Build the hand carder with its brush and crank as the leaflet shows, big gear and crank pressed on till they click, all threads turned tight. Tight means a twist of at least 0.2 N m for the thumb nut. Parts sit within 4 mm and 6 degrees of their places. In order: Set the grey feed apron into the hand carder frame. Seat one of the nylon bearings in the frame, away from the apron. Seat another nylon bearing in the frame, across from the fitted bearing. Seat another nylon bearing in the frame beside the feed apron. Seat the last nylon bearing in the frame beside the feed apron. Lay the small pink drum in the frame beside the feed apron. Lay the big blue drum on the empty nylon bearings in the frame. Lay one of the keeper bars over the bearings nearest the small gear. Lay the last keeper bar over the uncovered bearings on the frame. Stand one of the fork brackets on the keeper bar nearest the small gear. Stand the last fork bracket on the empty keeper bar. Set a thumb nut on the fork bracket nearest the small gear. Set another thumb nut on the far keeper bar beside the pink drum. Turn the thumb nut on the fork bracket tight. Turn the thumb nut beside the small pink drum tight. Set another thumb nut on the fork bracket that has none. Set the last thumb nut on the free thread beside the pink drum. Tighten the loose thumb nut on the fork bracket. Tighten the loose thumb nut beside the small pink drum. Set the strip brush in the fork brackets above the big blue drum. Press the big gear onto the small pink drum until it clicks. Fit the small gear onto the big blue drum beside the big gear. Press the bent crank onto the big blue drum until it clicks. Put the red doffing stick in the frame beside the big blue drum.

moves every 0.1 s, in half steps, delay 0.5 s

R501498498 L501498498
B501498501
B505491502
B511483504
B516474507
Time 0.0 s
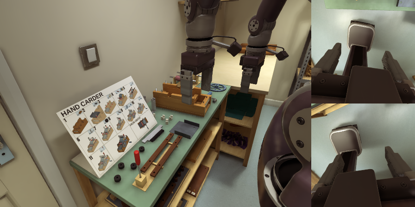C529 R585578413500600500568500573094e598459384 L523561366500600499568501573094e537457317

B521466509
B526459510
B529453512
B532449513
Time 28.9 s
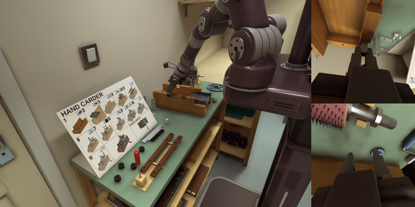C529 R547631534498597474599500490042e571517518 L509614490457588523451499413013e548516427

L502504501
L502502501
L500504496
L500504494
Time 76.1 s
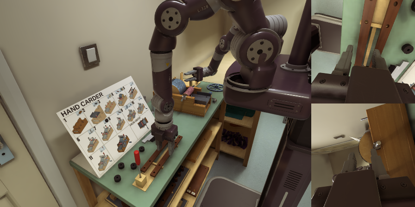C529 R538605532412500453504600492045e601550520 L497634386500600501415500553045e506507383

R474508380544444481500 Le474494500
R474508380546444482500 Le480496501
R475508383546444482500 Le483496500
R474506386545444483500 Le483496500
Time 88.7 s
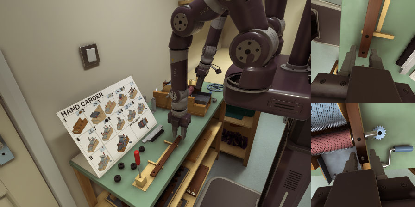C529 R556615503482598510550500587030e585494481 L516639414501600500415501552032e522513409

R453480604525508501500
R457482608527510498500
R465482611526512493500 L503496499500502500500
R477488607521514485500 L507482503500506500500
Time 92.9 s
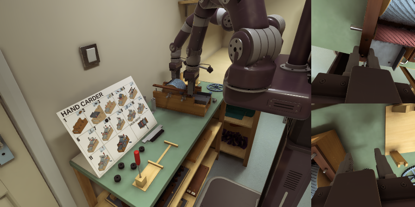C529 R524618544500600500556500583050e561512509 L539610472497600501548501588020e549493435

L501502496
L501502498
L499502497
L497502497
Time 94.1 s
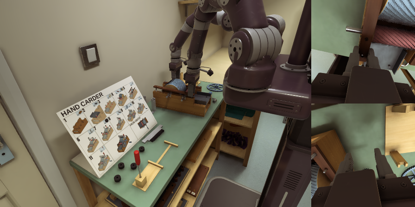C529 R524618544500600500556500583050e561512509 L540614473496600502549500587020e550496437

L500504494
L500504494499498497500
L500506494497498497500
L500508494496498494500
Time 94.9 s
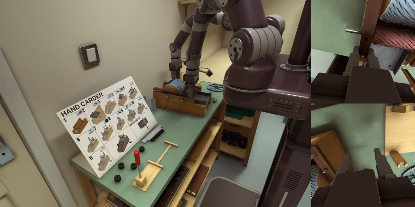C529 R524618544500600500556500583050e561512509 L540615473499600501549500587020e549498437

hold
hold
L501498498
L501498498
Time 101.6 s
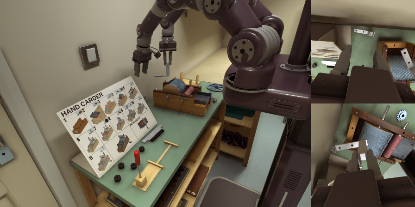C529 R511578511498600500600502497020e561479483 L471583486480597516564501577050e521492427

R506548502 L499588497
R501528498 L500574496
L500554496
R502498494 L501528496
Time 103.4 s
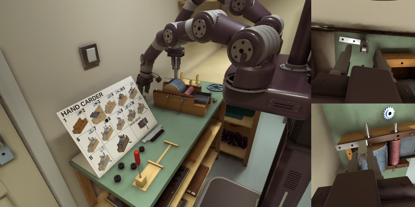C529 R523590523500600499587500450020e563484494 L470618495480597517564500577050e517526438

R495502490
R497504490
R498506493
R500506496
R501506498
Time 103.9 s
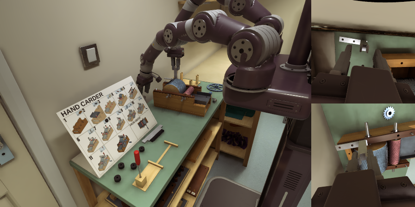C529 R522591522501600499587499451020e563485493 L470618495480597517564500577050e517525438

R501506498
R501506498
R501508496
R501508496
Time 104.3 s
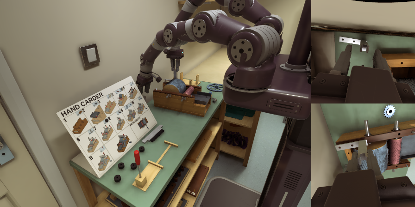C529 R522592521501600499587499451020e562486493 L470618495480597517564500577050e517525438

R501506498
R501504498
R501502498
hold
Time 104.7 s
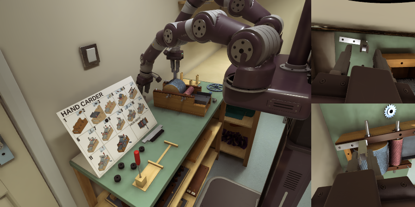C529 R522594521501600499587499451020e561487493 L470618495480597517564500577050e517525438

hold
R501500498500500500516 L502516501500498500486
L502534505503496499500
L503542503
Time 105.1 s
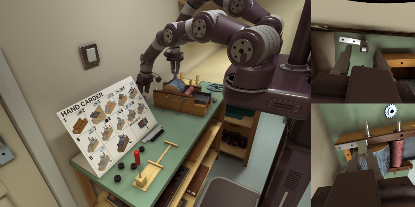C529 R522596521501600499587499451020e561488494 L470618495480597517564500577050e517525438

R501494498 L502536501
R503478497 L503520497
R504460500 L501504496499500502464
R515458517
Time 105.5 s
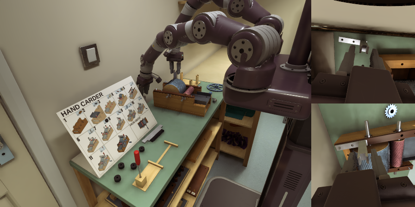C529 R522597521501600499587499451036e560489494 L470621496480597516563500577036e517527438

R527466534 L501498496500500500500
R528478537
R522488530
R513494516
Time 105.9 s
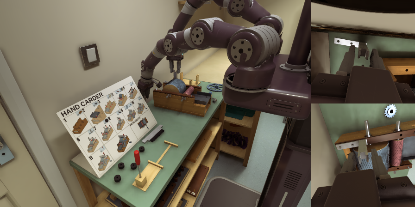C529 R522594521501600499587499451036e561487494 L470627497480597517563499578022e517535439

L501492498
L501470498
L501440498
L503410497
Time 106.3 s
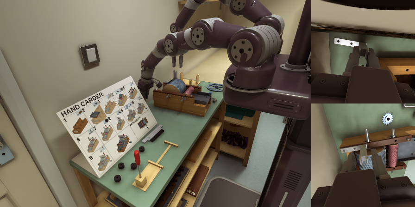C529 R526588528501600499587499451036e565484495 L470627496480597516563500578020e517535439

L504390495
L514380493
L523386492500504500500
L533414492500526500500
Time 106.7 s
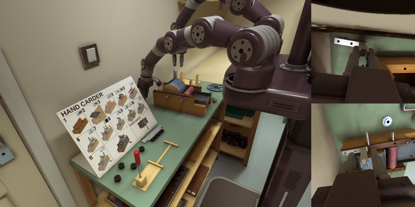C529 R527588529501600499587499451036e566484497 L470623497480597517563500578020e517533439

L542444491498550499500
L549468489498568499500
L552478488498576499500
L559486487500576500500
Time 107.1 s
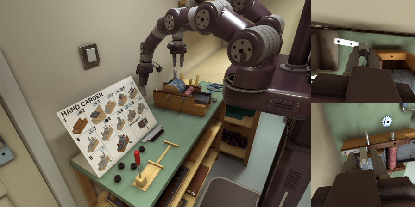C529 R527588529501600499587499451036e566483497 L472601496480596517563499578020e518513437

L564492484500576500500
L567494483498578499500
L569494484498578499500
L564496484500572500500
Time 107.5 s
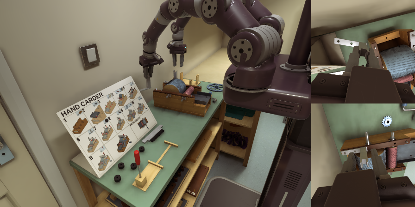C529 R527588529501600499587499451036e566484497 L481590495488596523588500548020e522499433

L557498486500566500500
L541510488500546500500
L522516494501524498500
L510514495501510498500
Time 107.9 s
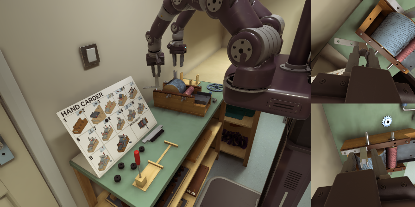C529 R527587529501600499587499451036e566484497 L494588492502597526600500493020e525493430

hold
hold
hold
L503496499
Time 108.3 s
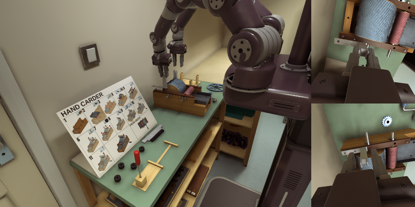C529 R527587529501600499587499451036e566484497 L505590490512597523589500454020e528492430

L504498501
L505500504498500499500
L505502504
L504504501
L504504501
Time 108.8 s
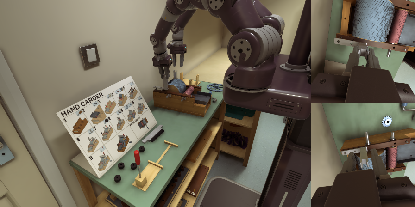C529 R527587529501600499587499451036e566484496 L505591490513596523588499452020e527493430

L503504499
L501506498
L501508496
L501508496
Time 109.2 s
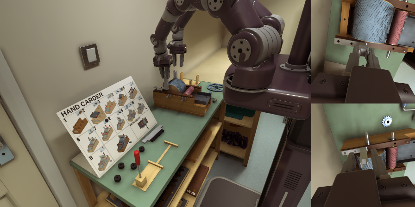C529 R527588529501600499587499451036e566484496 L506592491513597522588499452020e528494431

L501508496
L501508496
L501506496
L501506496
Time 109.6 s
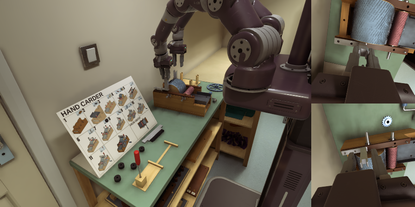C529 R527587529501600499587499451036e566484497 L506593492513597522588499452020e528495432

L501504498
hold
hold
R501484498 L501500496502500501516
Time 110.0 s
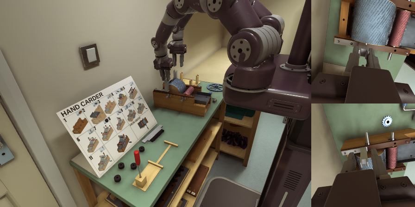C529 R527588529501600499587499451036e566484497 L506596491513597522588499452020e527496432

R501470498
R501468498 L501498498
R501474496 L499492497
R501482498 L495474490
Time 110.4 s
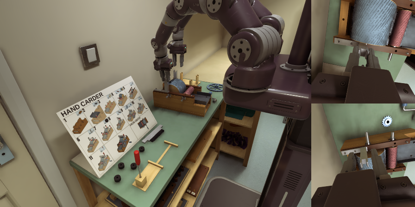C529 R527587529501600499587499451036e566484496 L506597492513597522588499452020e527497433

L489460474
L477482444497502501500
L465514415492502503512
L456534399491502505500
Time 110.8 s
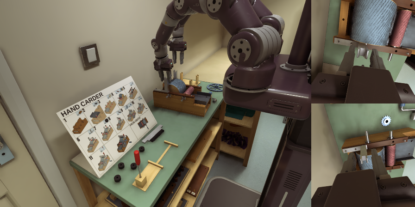C529 R527583529501600499587499451036e568481495 L506597491513597522588499452036e527497433

L454538394491504505500
L456538394491504505500
R501498496 L456540393491502505500
L455540392491502505500
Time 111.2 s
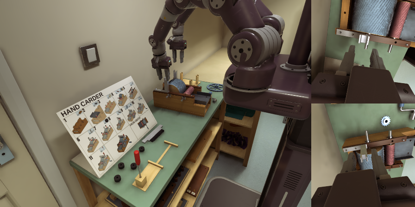C529 R527581529501600499587499451036e568480495 L503593483513597521587499451036e526492428

L455540392491504507500
L456540394491504507500
L456540394493502508500
L456540393491502505500
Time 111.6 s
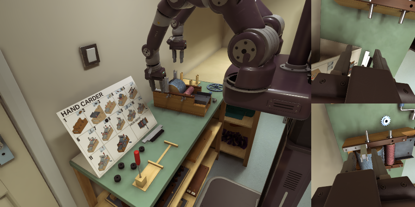C529 R527581529501600499587499451036e568480495 L493601461510598516586499449048e520491421

L456540393491502505500
L455540392491504507500
L456540394491504507500
L459544402491502507500
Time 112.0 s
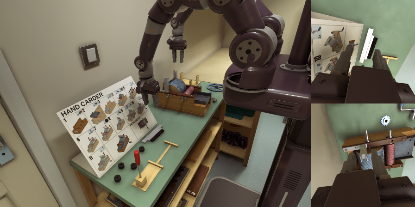C529 R527581529501600499587499451036e568480495 L484609439506599510585500447048e513494412

L465550415491502505500
L479550449494502504500
L493546480
L500528496
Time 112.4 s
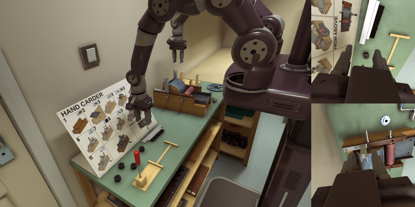C529 R527581529501600499587499451036e568480495 L475618416503600505584500446048e505499401

hold
hold
hold
hold
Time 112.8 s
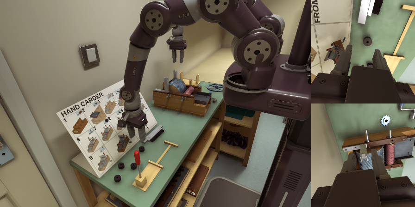C529 R527581529501600499587499451036e568480495 L469629402501600501583500444048e499507393

hold
R502498501 L502498501
R504498501 L501498503
hold
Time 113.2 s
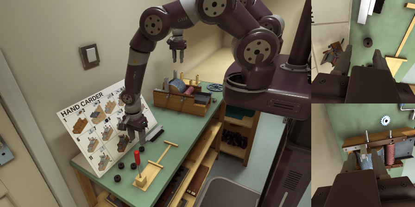C529 R527581529501600499587499451036e568480495 L469631402500600500583500444048e498511393

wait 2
B500504500
B500516500
B500532500
B500545501
